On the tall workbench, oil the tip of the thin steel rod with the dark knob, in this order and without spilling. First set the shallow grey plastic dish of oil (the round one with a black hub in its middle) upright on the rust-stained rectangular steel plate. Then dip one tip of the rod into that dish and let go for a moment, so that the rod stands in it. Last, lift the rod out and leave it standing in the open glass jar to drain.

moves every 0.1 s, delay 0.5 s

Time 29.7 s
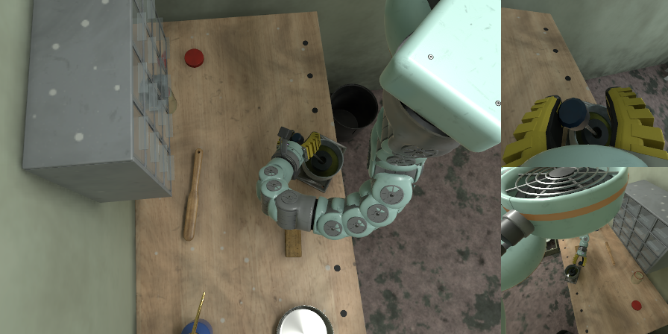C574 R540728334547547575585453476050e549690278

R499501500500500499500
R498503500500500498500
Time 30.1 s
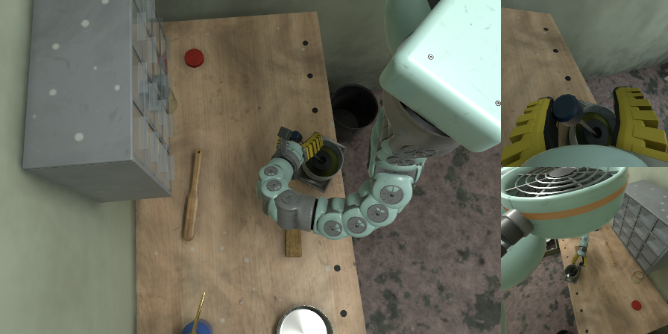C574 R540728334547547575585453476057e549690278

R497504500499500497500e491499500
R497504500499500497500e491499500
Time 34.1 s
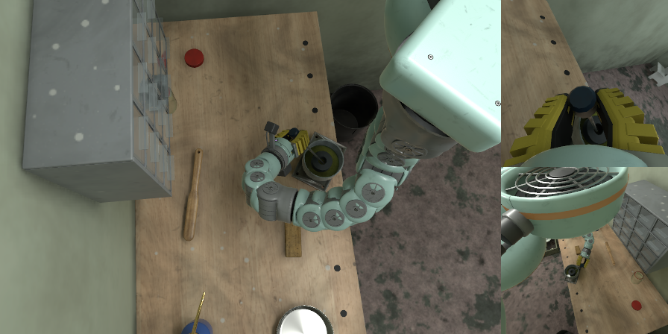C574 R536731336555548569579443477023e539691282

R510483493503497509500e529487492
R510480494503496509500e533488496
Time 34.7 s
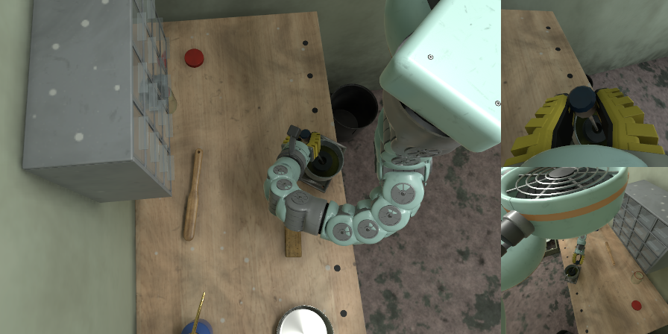C574 R543723332540554574590464478023e555682273

R483474514502495505500e499509512
R470483526502493508500e483510510
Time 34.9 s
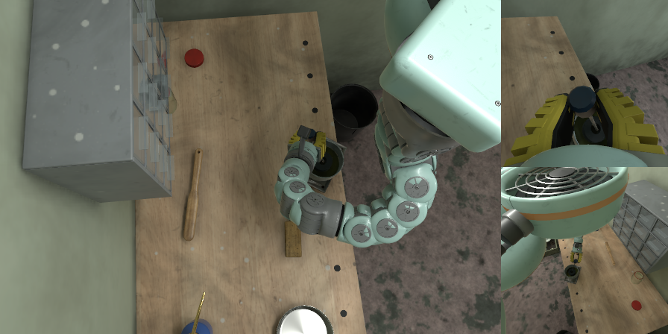C574 R545719332535554576593469479023e559681273

R461490535503491511500e475506507
R459494538505489513500e475502506
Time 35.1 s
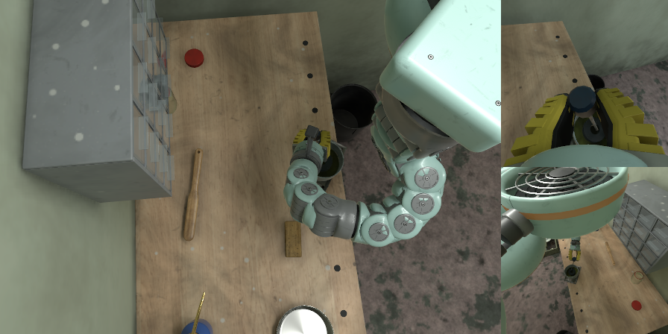C574 R546714331530555578595473483023e565678273

R459497539506488514500e479507512
R460500537506487514500e482511515
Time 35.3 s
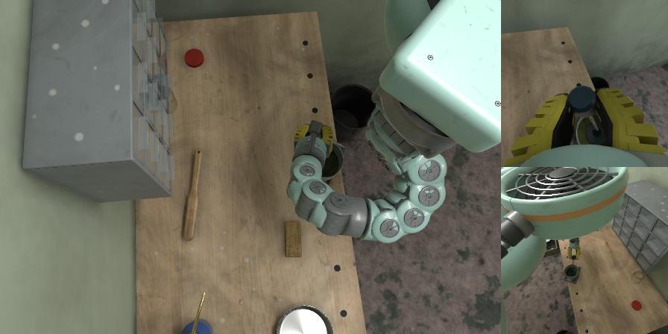C574 R544707332526555580596477485023e568677274

R462501535505486514500
R463502533505485515500
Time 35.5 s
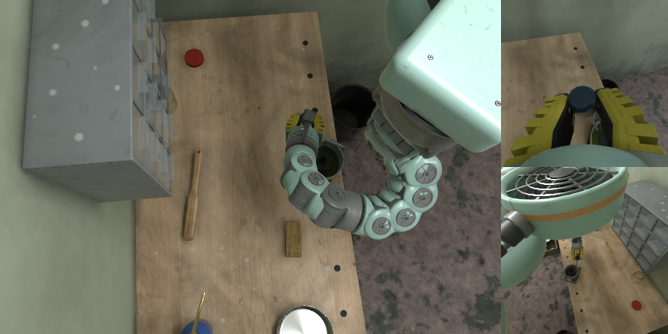C574 R537704339518555582598483490023e565680277

R465502530505486515500
R468501528505486514500
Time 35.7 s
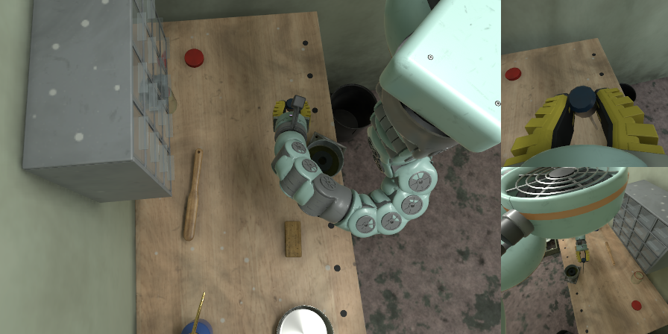C574 R528703347507553585600492497023e559680278

R470500526504487513500
R474499524504488512500
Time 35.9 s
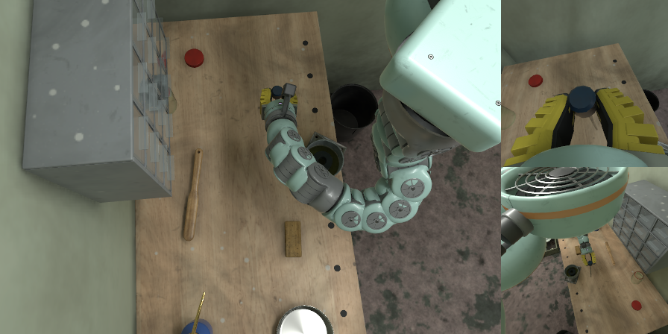C574 R520703355494549587600502506023e554682281

R475501522503488511500
R475503520501488511500
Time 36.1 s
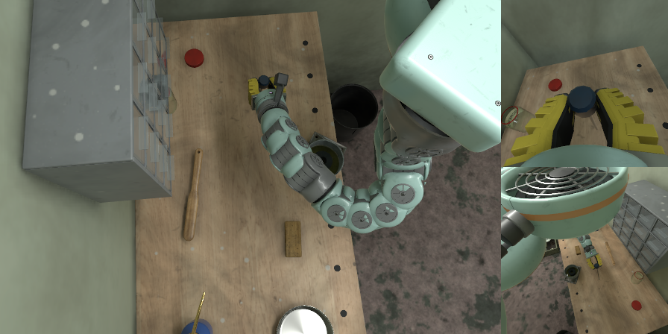C574 R513704361481545587598512516023e549683283

R475503521499488511500
R476502520498487511500
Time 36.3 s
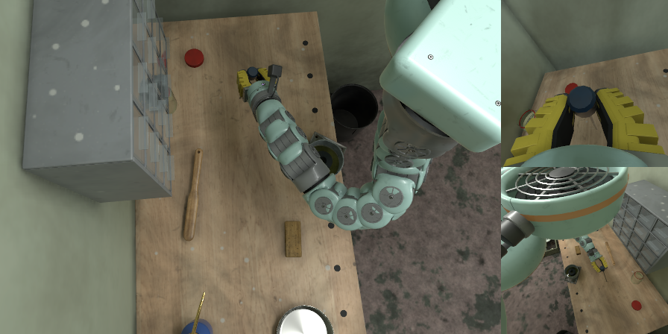C574 R505704368466538586594522527023e544686289

R476502519497486512500
R477503515495486513500
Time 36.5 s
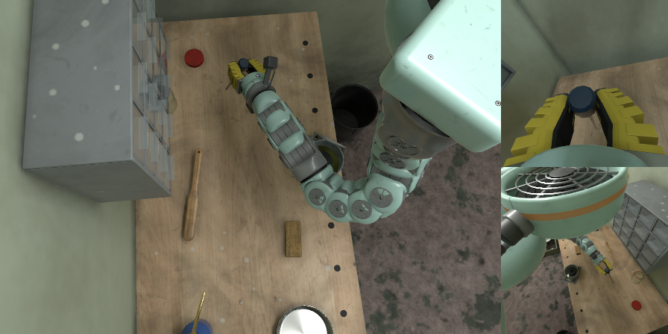C574 R501703372459534585590527533023e544688292

R479504510494486513500
R481503505495488512500
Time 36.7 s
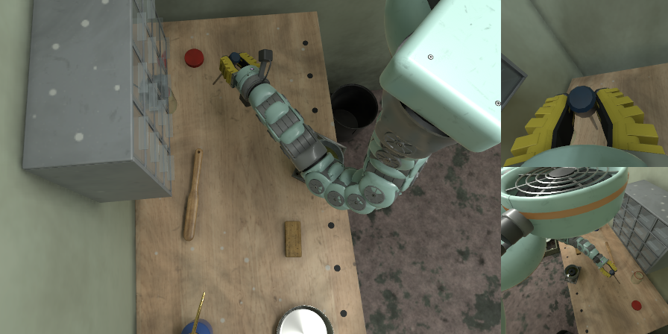C574 R495704376449529581584534541023e546694300

R484506500497490511500
R488505499498493508500
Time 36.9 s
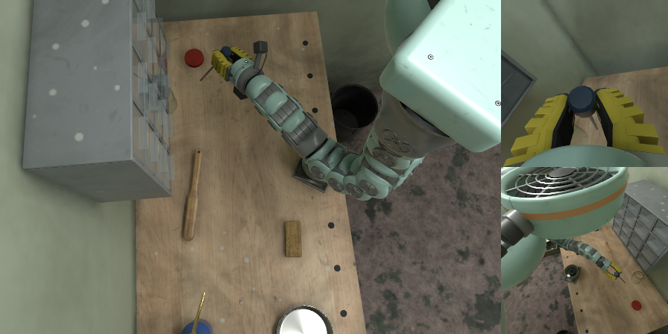C574 R489704380439525575577542549023e549697310

R495503500499497504500
hold
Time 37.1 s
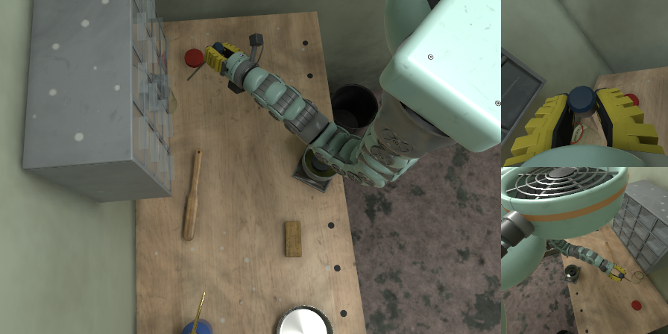C574 R484704382429521567567550555023e552698320

hold
hold
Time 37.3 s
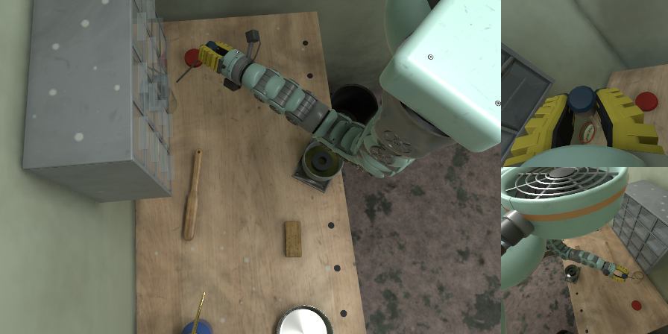C574 R480705383422517560557558558023e554698327

hold
hold
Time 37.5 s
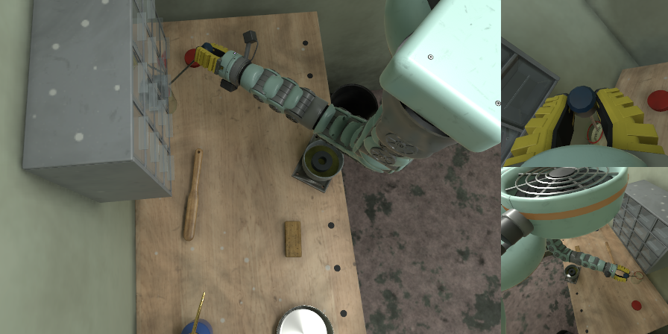C574 R478706382418513556552561560023e555698331

hold
hold
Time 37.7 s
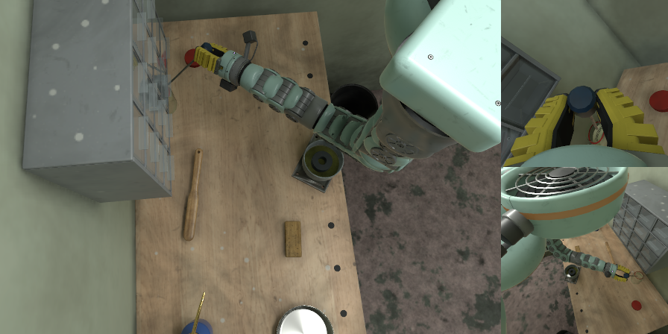C574 R478706382418513556551561560023e555698331

R500500501500501500500e502499503
R500499501e502498504
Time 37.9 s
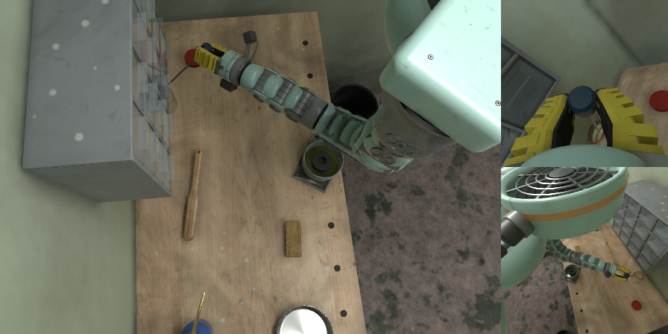C574 R478706382418513556551561560023e555698331

Re502498503
R501499501
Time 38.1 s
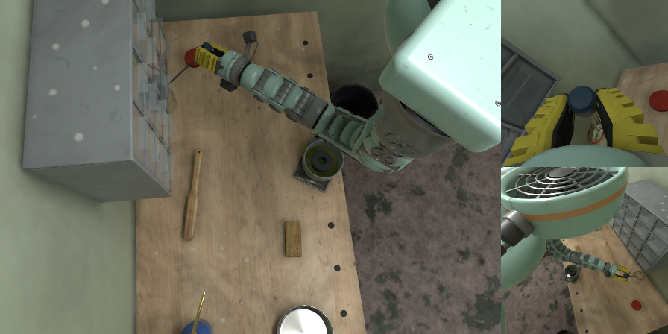C574 R478706382418513556551561560023e555698331

Re502498503
Re502498504
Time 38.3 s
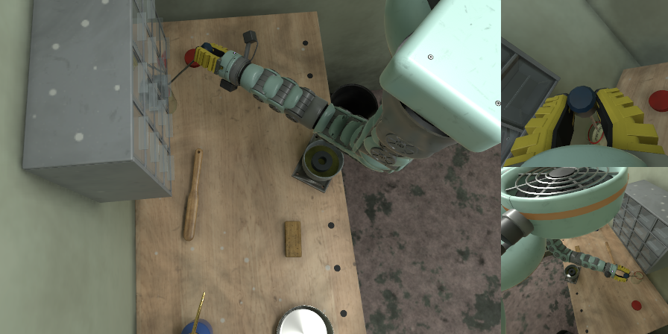C574 R478706382418513556551561560023e555698331

R498500500e500499503
R492505499e492502499
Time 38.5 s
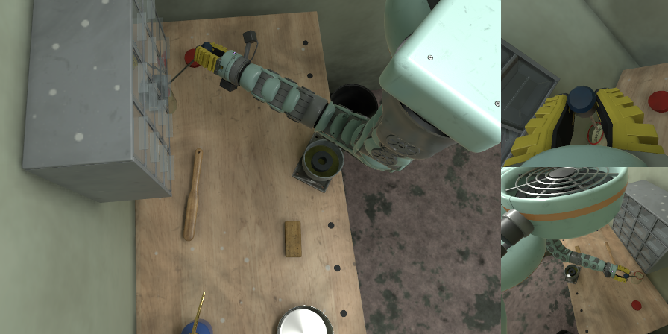C574 R478706382419513556552561560023e555698332

R485511497e483506494
R481515495e477507490
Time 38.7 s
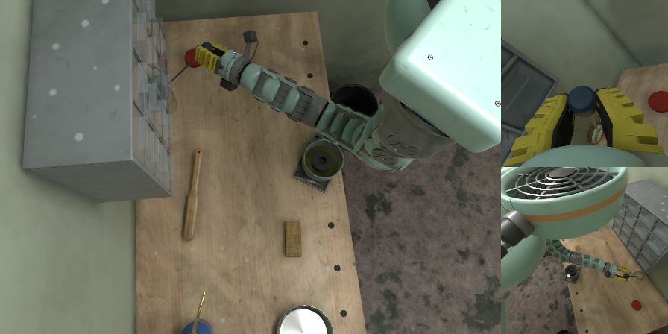C574 R478706383419514556552561560023e555697332

R480517494500500498500
R478516494500499496500
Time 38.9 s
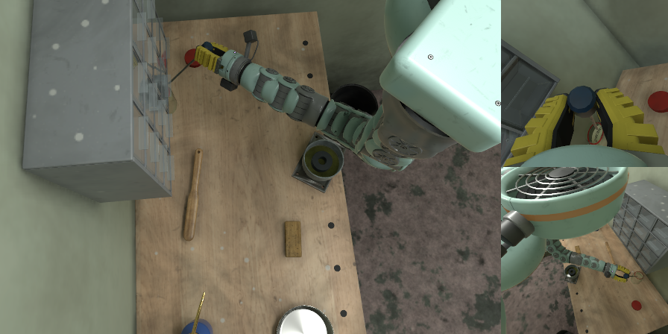C574 R478706382418514556552561560023e556697333

R477515495501499493500
R478515495502500491500
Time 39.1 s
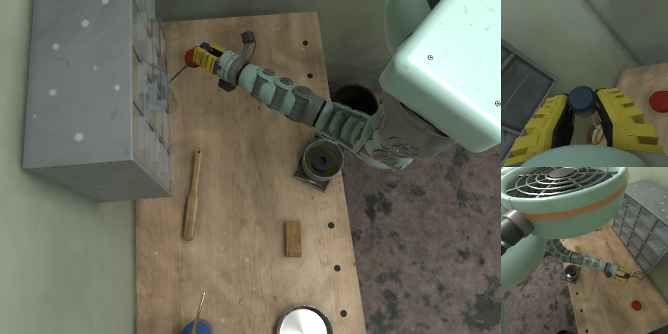C574 R476708382418514556552561560023e555697333

R477513494502500490500
R479517494502500488500
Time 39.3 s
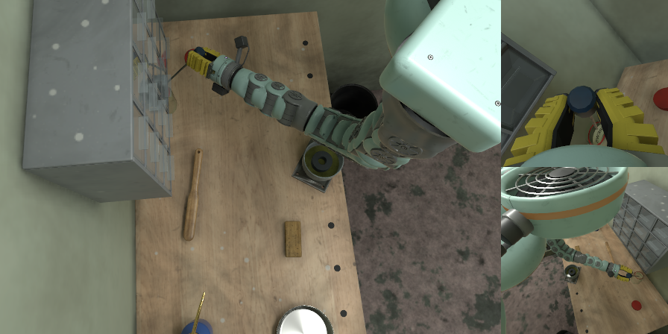C574 R471711381418514556552561560023e550699331

R480517495503500487500
R483518495502500488500e474493495
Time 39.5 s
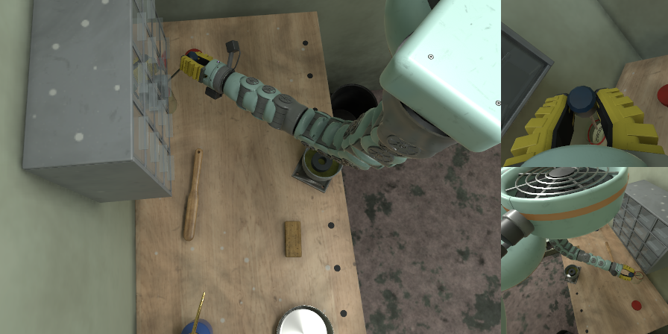C574 R467715380419517556554559560023e544699329

R485516495502499490500e478493498
R487513497501499492500
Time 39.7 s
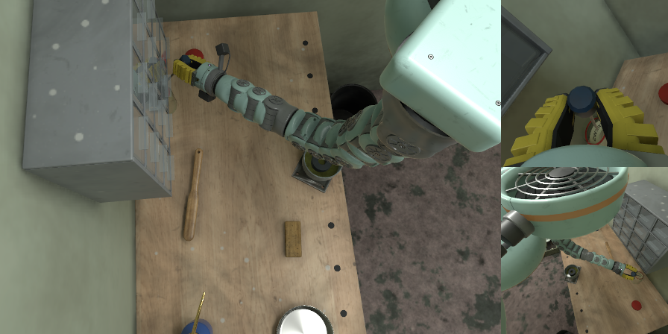C574 R462717379420521556557555561023e538699328

R492510499501500495500
R496505501501501498500
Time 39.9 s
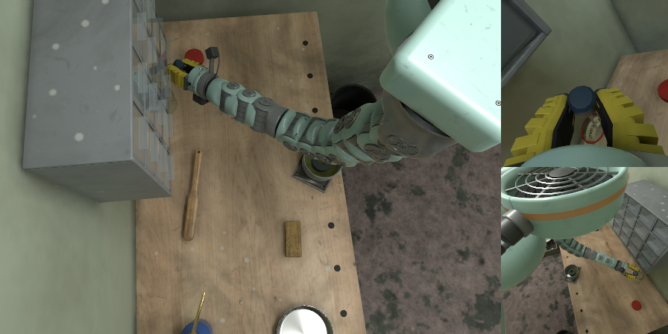C574 R457721378422526557562548562023e533698327

hold
hold
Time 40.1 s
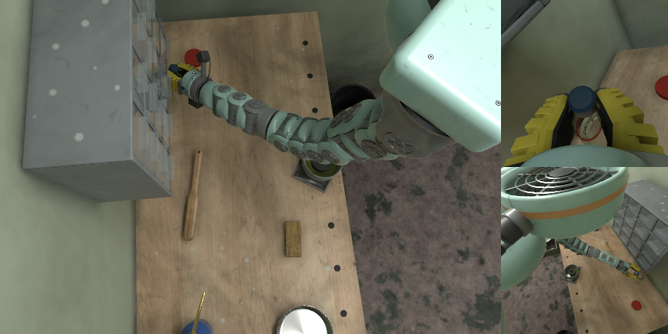C574 R454724377425532558566542563023e528697326

hold
R500502500500500500540
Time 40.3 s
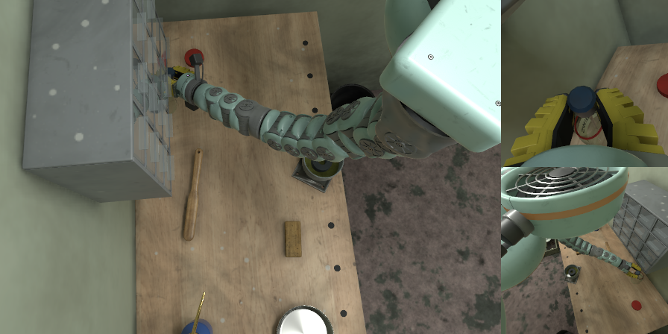C574 R451727376426536557567537564023e524695327

R500503500500500500540
R500502500500500500540
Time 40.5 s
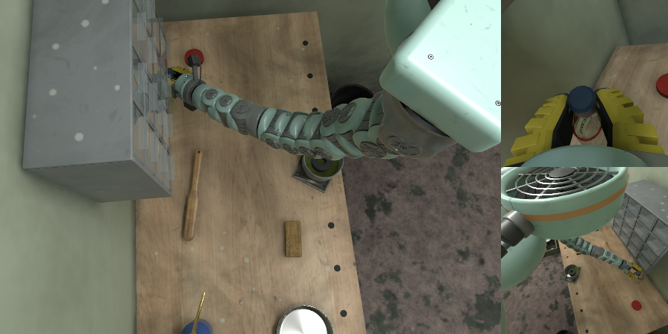C574 R451728376427536558568536564023e523695328

R500501500500500500540
R500500500500500500538
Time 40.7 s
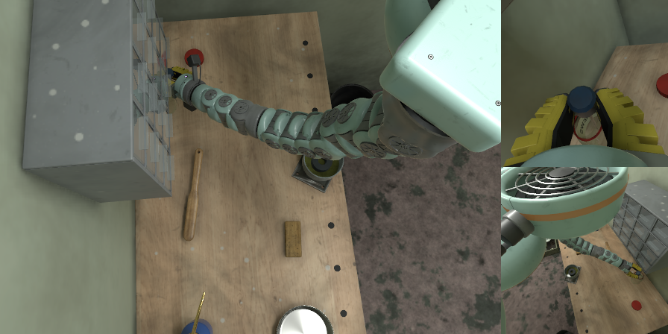C574 R451728376427536558568536564023e523695328

hold
hold
